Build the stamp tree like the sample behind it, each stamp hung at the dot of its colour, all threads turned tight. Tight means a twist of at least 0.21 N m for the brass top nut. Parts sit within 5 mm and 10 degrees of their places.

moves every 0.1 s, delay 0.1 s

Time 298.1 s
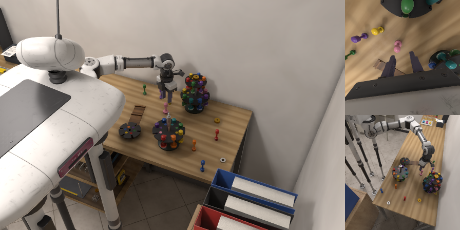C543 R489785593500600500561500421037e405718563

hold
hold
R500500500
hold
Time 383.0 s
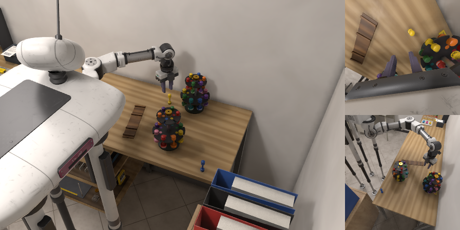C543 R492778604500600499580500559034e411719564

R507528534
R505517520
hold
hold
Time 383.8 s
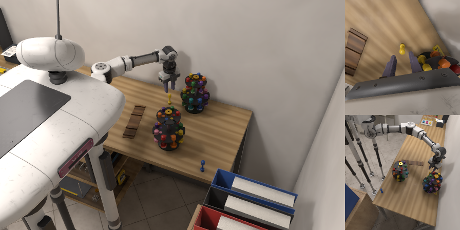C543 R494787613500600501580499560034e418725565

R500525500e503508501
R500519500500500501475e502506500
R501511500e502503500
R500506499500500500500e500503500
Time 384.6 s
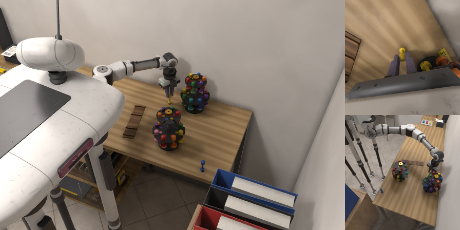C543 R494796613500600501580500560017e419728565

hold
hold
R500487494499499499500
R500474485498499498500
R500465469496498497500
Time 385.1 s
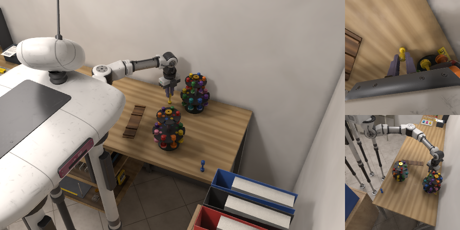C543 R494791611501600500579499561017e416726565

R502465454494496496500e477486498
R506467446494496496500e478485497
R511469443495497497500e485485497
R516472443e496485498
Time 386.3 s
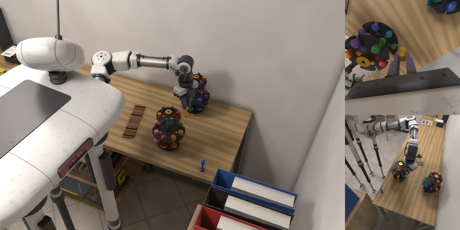C543 R516759544505600495577499564017e425707562

R484495447502503502500e502487497
R473500457503503503500e494487497
R470505468504503504500e492488497
R479505483e493495499
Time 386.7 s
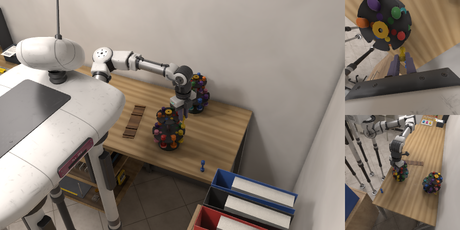C543 R507759526501600500580499561017e424702561

R492502494
hold
hold
R495501507
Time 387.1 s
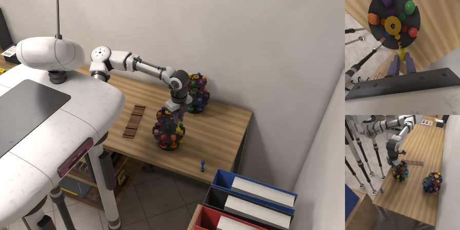C543 R505759524500600500580500560017e423701561

R491502513
R489503515
R491503512
R494503508
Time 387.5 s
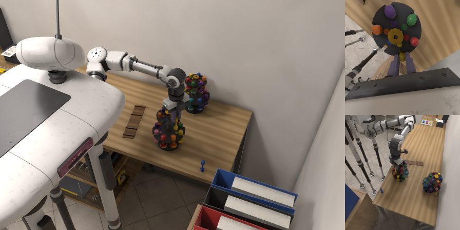C543 R502760529500600500580500560017e418703562

R497503504501500500517
R499503502
R499503501
hold
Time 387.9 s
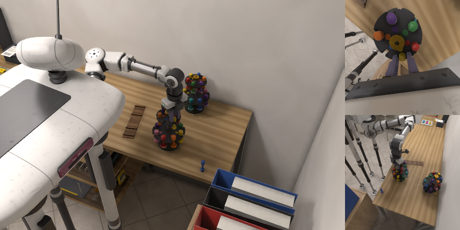C543 R501761530500600501580499560034e416704562

hold
hold
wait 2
R500489500
R501480498
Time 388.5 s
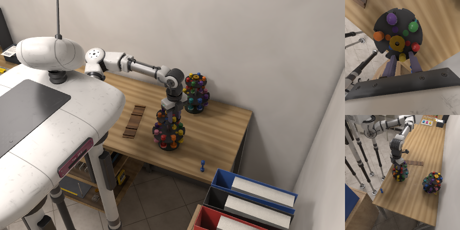C543 R501761530500600501580499560034e416703561

R506484490500505500500
R513496478500511500500e522495498
R523510464500518501500e539501499
R530520453500524501500e554507497
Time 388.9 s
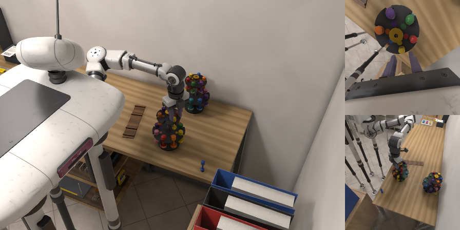C543 R504757524500600501586499552034e425701561

R535527448500529500500e561513495
R537531450500533500500e562517491
R539537459499537499500e558523488
R540544468499540499500
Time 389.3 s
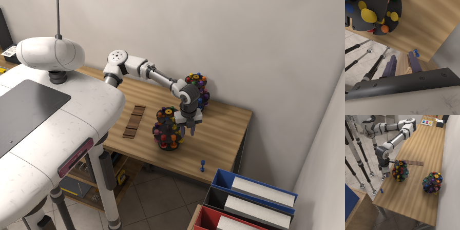C543 R519768504500600501599500511034e450708557

R537544478499537500500
R531538484500531500500
R519522492500518499500
R507508498500507499500
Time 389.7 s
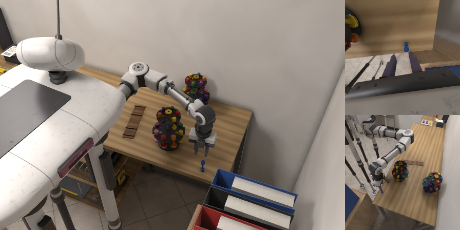C543 R533785495500600501593501463034e465719552

hold
hold
R500511500
R500521500e500507501
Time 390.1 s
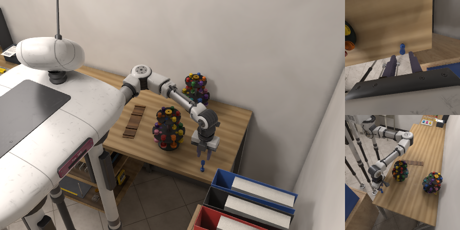C543 R534786495501600501592500461034e465720552

R499524500
R500519500500499500474
R500512500
R500506500
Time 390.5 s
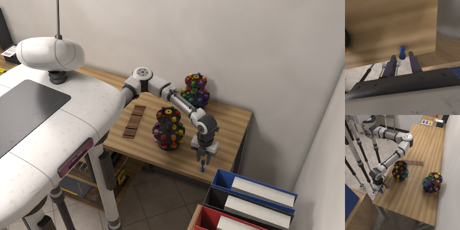C543 R534795495500600501592500461033e466723552

hold
hold
hold
hold
R495488503
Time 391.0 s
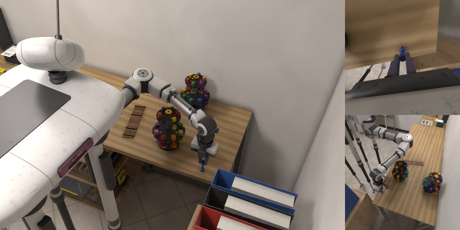C543 R534795495501600501592500461017e465723552

R488475506
R475465512e472479513
R463463517e461477516
R456463521e452479517
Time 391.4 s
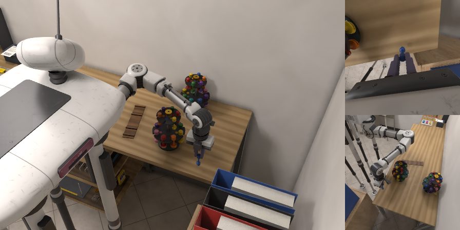C543 R524783499501600501592499461017e455716557

R454465521e448481515
R453466522e445483512
R453466523e443486509
R453468525500499501500e441488505
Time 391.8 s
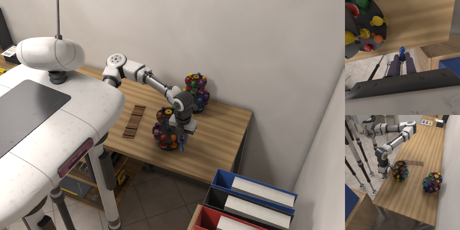C543 R505768508501600501592499461017e432709562

R455471528e439492502
R461479530e442498500
R470487529500502500500e451503498
R482495519
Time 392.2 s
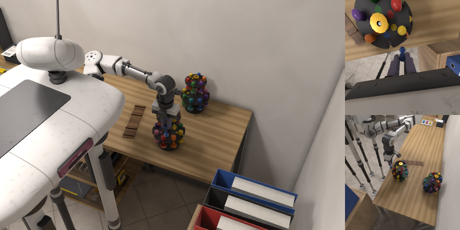C543 R490760519501600501593499462017e414708562

R494498508
R500500501500500501500
hold
R501500501
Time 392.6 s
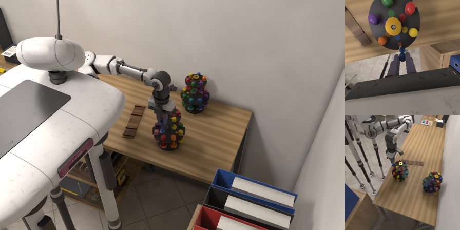C543 R487759522501600501592500461017e407708562

R503501507
R506502514
R507503516
R506503514
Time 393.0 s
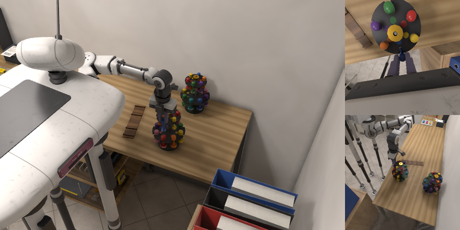C543 R489760526500600500592500461017e407710562

R504503509
R502503505500500500517
R501503502
hold
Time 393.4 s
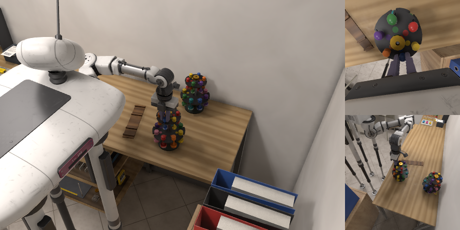C543 R490761529500600500592500461024e407711562

R500501500
hold
hold
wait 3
R500490500
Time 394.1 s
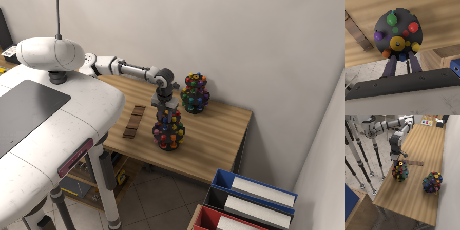C543 R490761529500600500592500461034e407711562

R498479500
R487473502
R473472504500500500540
R456471507500500500540e452487485
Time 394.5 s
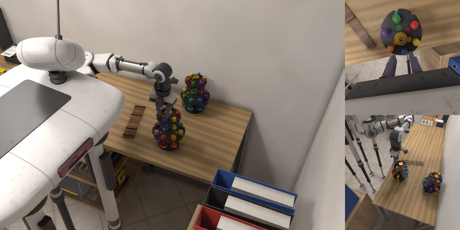C543 R485751530501600501592500461034e401708561

R445470508500500500540e437479474
R444472508500499500540e438486471
R452478506500500501540e448492473
R472488504500500501540e470494482
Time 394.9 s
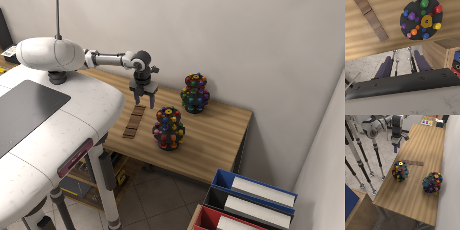C543 R464740533501600501592499461075e377702550

R489496502500500501535e488496492
Re499499499
hold
hold
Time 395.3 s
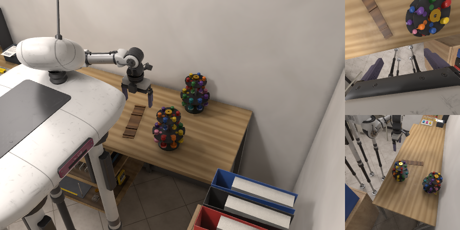C543 R461739533501600501592500461110e374701548

hold
hold
hold
hold
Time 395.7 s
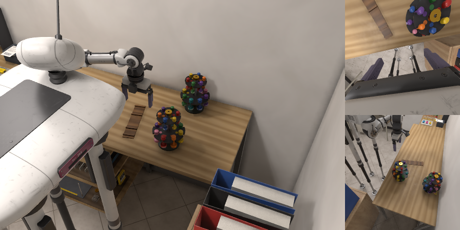C543 R461739533500600501592500461110e374701548

hold
hold
hold
hold
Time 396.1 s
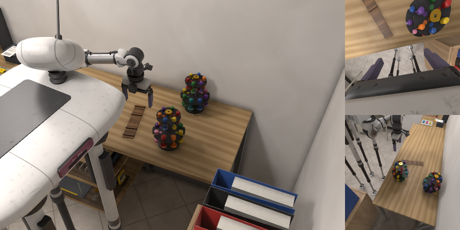C543 R461739533500600501592500461110e374701548

done
